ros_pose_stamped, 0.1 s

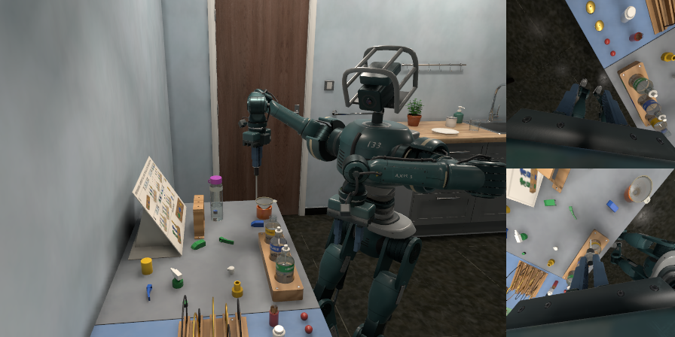R 402 -228 335, 1 1 -100, -96 -27 -1, 10. L 460 241 247, 0 0 -100, 25 -97 1, 44. Base. Camera 1177 764 753, -57 -75 -33, -80 61 1
right_pose: {position: {x: 0.4019, y: -0.2275, z: 0.3347}, orientation: {x: -0.798, y: 0.603, z: 0.001, w: 0.008}}
right_gripper: {position: 0.0104}
left_pose: {position: {x: 0.4601, y: 0.2406, z: 0.2474}, orientation: {x: 0.992, y: 0.124, z: 0.000, w: 0.002}}
left_gripper: {position: 0.0443}
base: {forward: 0.0000, left: 0.0000, turn_left: 0.000}

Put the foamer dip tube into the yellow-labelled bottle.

right_pose: {position: {x: 0.3841, y: -0.1756, z: 0.3282}, orientation: {x: -0.789, y: 0.614, z: 0.007, w: 0.014}}
right_gripper: {position: 0.0072}
left_pose: {position: {x: 0.4601, y: 0.2407, z: 0.2472}, orientation: {x: 0.992, y: 0.124, z: 0.000, w: 0.003}}
